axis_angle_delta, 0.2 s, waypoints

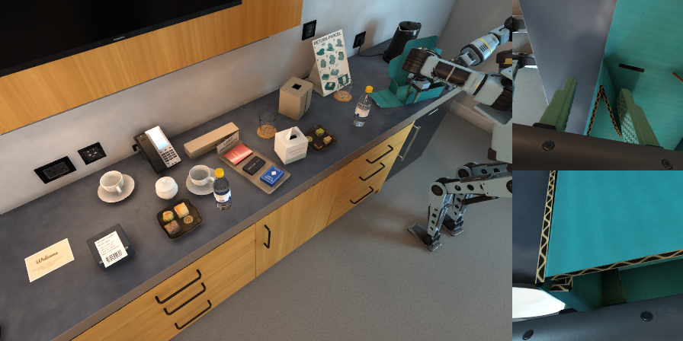R 535 -94 22, 51 -9 -86, 18 98 0, 9. L 481 115 41, -2 -1 -100, 98 -18 -2, 46. Base. Camera -323 1529 1082, 56 -32 -76, -49 -87 0

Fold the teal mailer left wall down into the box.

right position: 0.1 -0.1 -0.5; rotation: -0.25 -0.96 0.14 1.7; gripper: 0.4
left position: -0.3 -1.1 0.0; rotation: -0.84 -0.41 -0.35 0.1; gripper: 1.2
base: 0.0 0.0 0.0
